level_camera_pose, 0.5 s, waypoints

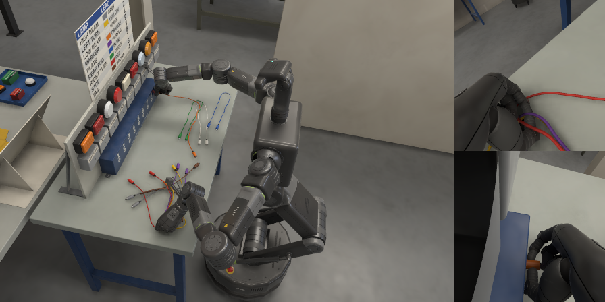R -285 1262 1570, -38 93 -2, 44 20 87, 0, tips 13 38 104, 20 58 109, 6 44 65, -10 43 57, -22 41 52. L -164 1305 776, -26 95 18, 58 0 82, 0, tips 19 -38 104, 20 -50 106, 6 -45 62, -10 -43 56, -22 -42 51. Base. Camera 1299, 6 73 68, 100 -8 0
R429815642462593498544520587000t500500500i500500500m500500500r500500500l500500500 L459826444474595518558500582000t500500500i500500500m500500500r500500500l500500500 B500500500

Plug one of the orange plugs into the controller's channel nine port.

R429812641462592498543520588015t506487503i496508499m500499509r500498508l500498507 L459827444475595518558500582000t502478487i505519485 B500500501
